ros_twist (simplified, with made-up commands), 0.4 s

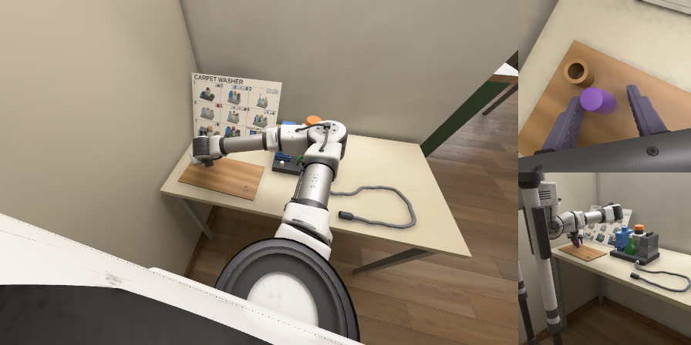R 664 384 809, 43 37 -82, 64 -77 -1, 51. Base. Camera 241 21 1382, 58 17 -80, 28 -96 0

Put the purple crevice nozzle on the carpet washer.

twist: {linear: {x: 0.001, y: -0.001, z: -0.003}, angular: {x: 0.00, y: 0.00, z: 0.00}}
gripper: {position: 0.022}
cmd_vel: {linear: {x: 0.000, y: 0.000}, angular: {z: 0.000}}
